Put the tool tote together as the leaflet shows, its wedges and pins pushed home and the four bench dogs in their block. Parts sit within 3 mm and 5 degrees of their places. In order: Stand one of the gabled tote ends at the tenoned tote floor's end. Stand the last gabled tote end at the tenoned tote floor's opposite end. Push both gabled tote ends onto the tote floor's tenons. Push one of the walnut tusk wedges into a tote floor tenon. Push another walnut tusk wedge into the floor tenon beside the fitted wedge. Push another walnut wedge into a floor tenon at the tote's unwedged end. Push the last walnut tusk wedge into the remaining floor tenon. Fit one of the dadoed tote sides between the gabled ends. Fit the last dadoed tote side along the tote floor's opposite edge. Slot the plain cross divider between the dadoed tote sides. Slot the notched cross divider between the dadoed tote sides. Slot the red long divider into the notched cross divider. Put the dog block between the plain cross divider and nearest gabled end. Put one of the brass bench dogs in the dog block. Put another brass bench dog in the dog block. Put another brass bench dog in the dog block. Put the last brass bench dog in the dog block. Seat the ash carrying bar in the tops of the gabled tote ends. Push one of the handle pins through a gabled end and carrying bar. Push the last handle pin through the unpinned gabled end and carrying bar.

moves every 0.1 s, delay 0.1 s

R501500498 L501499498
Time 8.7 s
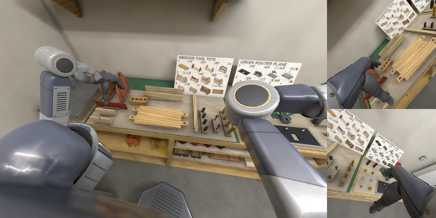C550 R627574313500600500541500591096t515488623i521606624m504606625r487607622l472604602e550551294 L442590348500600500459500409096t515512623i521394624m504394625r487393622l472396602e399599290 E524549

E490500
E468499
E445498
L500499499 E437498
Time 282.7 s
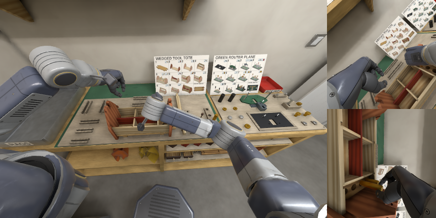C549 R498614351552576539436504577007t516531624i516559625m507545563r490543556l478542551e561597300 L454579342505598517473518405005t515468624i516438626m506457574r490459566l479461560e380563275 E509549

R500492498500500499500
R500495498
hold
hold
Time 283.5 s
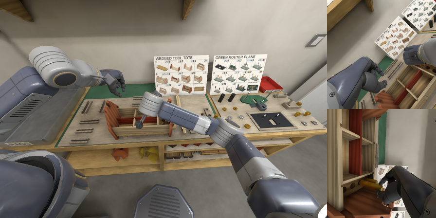C549 R497612351554576536436509576007t516531624i516559625m507545563r490543556l478542551e559595301 L454579342505598517473518405005t515468624i516438626m506457574r490459566l479461560e380563274 E509549

R501506499
hold
hold
R501498498t500514496
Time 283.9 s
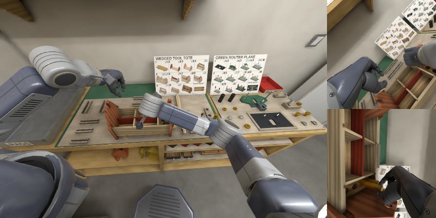C549 R497614351554576536436509576007t516531624i516559625m507545563r490543556l478542551e559596301 L454579342505598517473518405005t515468624i516438626m506457574r490459566l479461560e380563275 E509549

R501495499
R501493499
R501492499
R501492498
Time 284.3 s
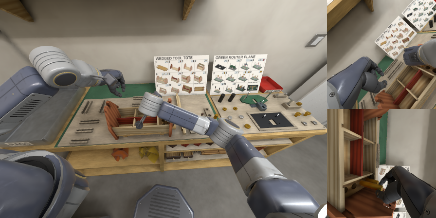C549 R497613351554576536436510576007t516531624i516559626m507545563r490543556l478542551e559595301 L454579342505598517473517405005t515468624i516438626m506457574r490459566l479461560e380563274 E509549

R502493498
R501495499e501494503
R501497499
hold
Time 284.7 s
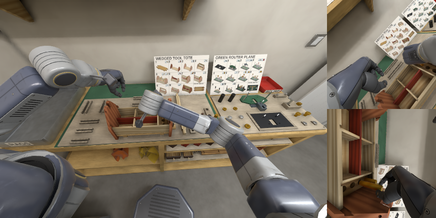C549 R498610351554576536436510576007t516531624i516559626m507545563r490543556l478542551e559594302 L454579342505598517473518405005t515468624i516438626m506457574r490459566l479461560e380563275 E509549

hold
hold
hold
R501502499499500501500
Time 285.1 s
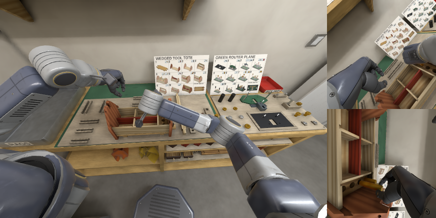C549 R498610351554576536436510576007t516531624i516559626m507545563r490543556l478542551e559593302 L454579342505598517473518405005t515468624i516438626m506457574r490459566l479461560e380563275 E509549

R501505500499500502500
R501508500499500502500
R501509499
R501505499
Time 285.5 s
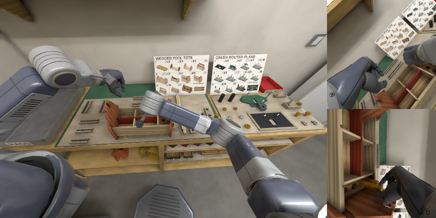C549 R498613351553578534436509576007t516531624i516559626m507545563r490543556l478542551e560595301 L454579342505598517473518405005t515468624i516438626m506457574r490459566l479461560e380563274 E509549

hold
hold
hold
R501498498
R501495498
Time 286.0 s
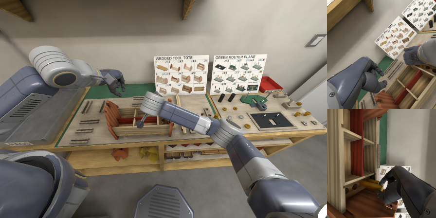C549 R498614352553578535436509576007t515531624i516559626m507545563r490543556l478542551e560596301 L454579342505598517473518405005t515468624i516438626m506457574r490459566l479461560e380563275 E509549

R501493498501500500500
R501492498
R501492498
R500492498
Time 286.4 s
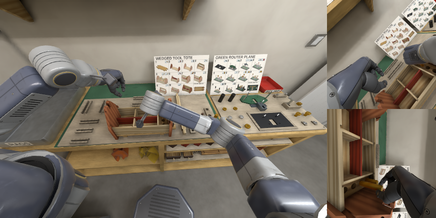C549 R498612351553577535436509576007t515531624i516559626m507545563r490543556l478542551e560595301 L454579342505598517473518405005t515468624i516438626m506457574r490459566l479461560e380563274 E509549

hold
hold
hold
R501502497501500501500
